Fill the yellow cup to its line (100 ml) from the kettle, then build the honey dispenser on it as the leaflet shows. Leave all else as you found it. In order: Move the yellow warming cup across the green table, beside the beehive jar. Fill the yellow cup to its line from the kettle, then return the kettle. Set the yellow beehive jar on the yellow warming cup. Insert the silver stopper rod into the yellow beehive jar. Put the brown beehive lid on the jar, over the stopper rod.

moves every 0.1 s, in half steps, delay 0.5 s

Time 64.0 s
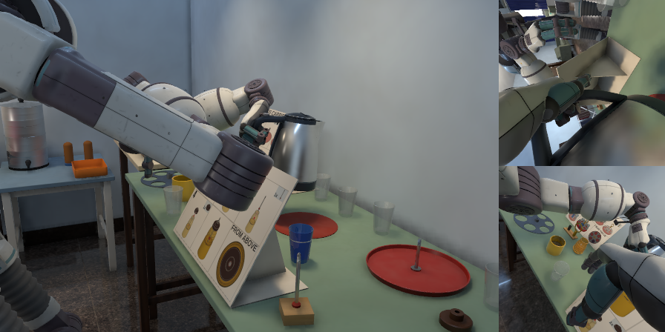C515 R444585552500600501560500580102t521497653i530619655m506619655e495554440 L520573561558544432578491561000t586383597i532448582m508449574e406575620

L498532496
hold
hold
hold
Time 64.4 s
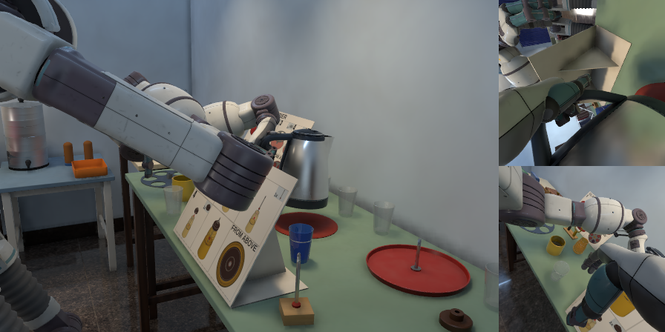C515 R443585552500600501560500580102t521497653i530619655m506619655e495554440 L526585552559542432579488561000t586383597i532448582m508449574e409580613

L497496500
L497496500506500492500
hold
L497492500504500491500
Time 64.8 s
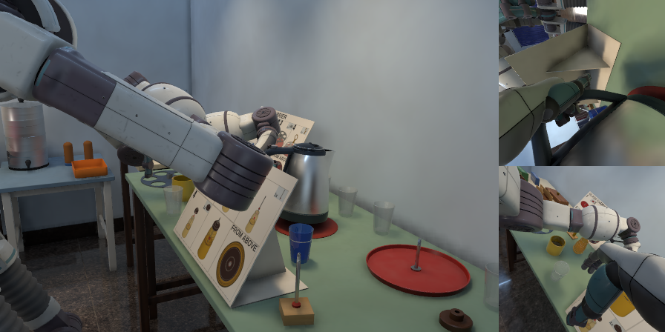C515 R443585552500600501560500580102t521497653i530619655m506619655e495554440 L526593551560542432578488561000t586383597i532448582m508449574e408582611

hold
hold
L498504499506504492500
L500516497510508490500
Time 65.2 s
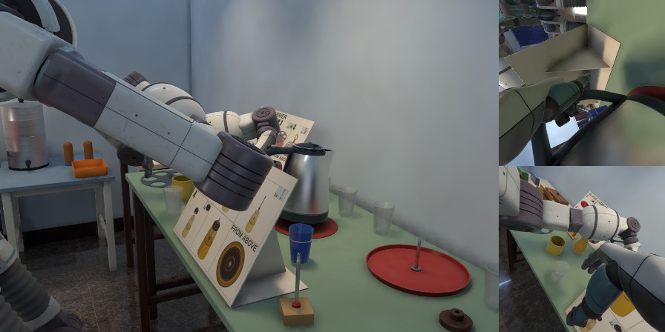C515 R443585552500600501560500580102t521497653i530619655m506619655e495554440 L526593551560542432578487561000t586383597i532448582m508449574e408582611

L500524497511512488500
L500522497511512488500
L498516496509510492500i500500495
L498508499
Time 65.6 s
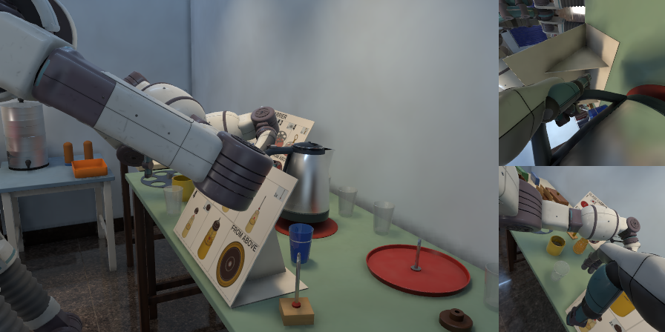C515 R443585552500600501560500580102t521497653i530619655m506619655e495554440 L526593551561541432578486561000t586383597i532448582m508449574e407582611

L498506499
L497506500506500492500
L497506500
L497506500505500494500
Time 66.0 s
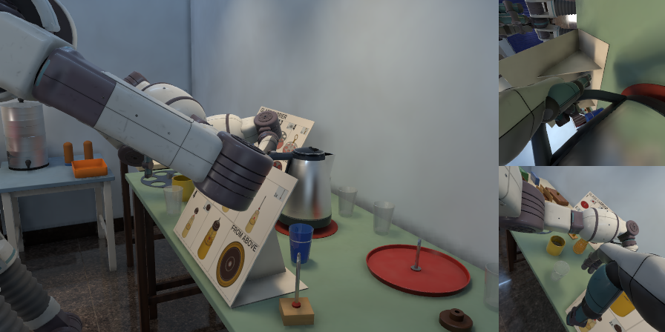C515 R444585552500600501560500580102t521497653i530619655m506619655e495554440 L526598550557541429582481554000t586383597i532448582m508449574e409582610

hold
R498500499
hold
hold
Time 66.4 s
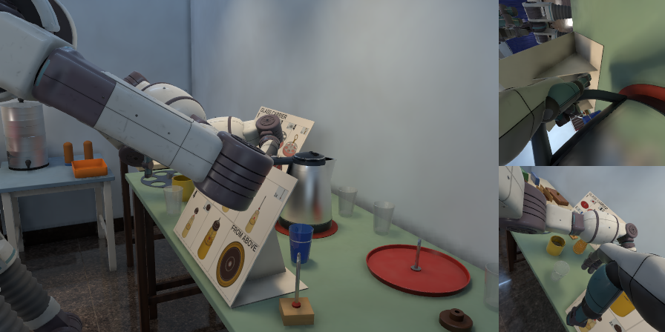C515 R443585552500600501560500580102t521497653i530619655m506619655e495554440 L526601550556542428583480552000t586383597i532448582m508449574e410582609

L499496502504500495500
hold
hold
hold
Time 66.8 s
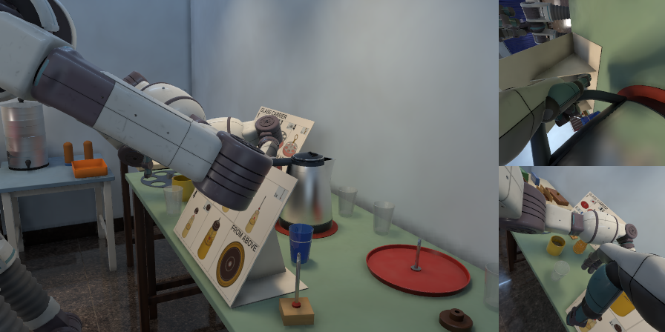C515 R443585552500600501560500580102t521497653i530619655m506619655e495554440 L526602550556542429583479552000t586383597i532448582m508449574e410582609

L497494500505500494500
hold
L499494502504500495500
hold
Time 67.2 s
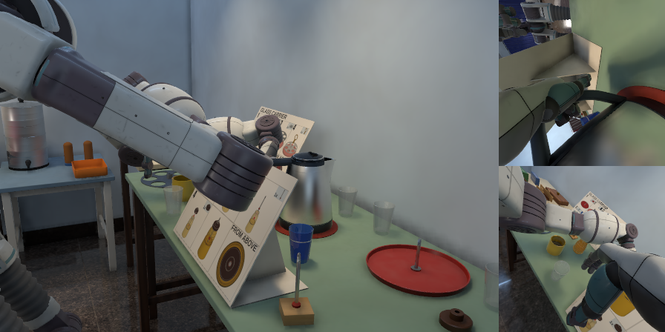C515 R443585552500600501560500580102t521497653i530619655m506619655e495554440 L526602550556543429583479552000t586383597i532448582m508449573e410582609

hold
hold
hold
hold
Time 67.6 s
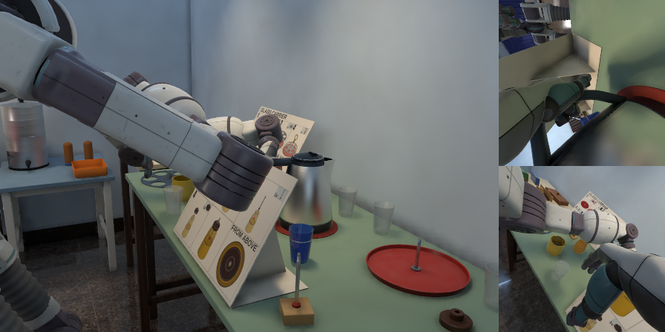C515 R443585552500600501560500580102t521497653i530619655m506619655e495554440 L526602550556543429583478552000t586383597i532448582m508449573e410582609

hold
hold
Lm499498495
L498498499500500500500i500499502m499497502
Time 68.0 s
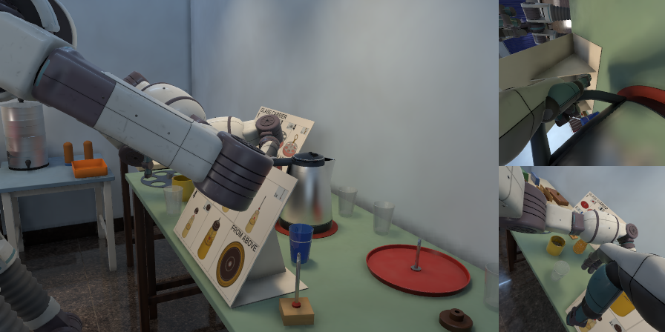C515 R443585552500600501560500580102t521497653i530619655m506619655e495554440 L526602550556543429583479552000t586383597i532448582m508449573e410582609

Li500489525m499492530
Li501462545m499463558
Li500458540m500453555
Lm500458532
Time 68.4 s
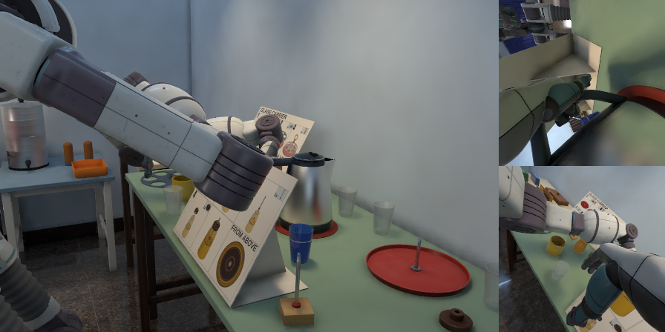C515 R443585552500600501560500580102t521497653i530619655m506619655e495554440 L526602550556543429583479552000t586383597i532448582m508449573e410582609

Li501485506m500478509
Lt498499501i501491502m500488503
hold
L491496498497500498500
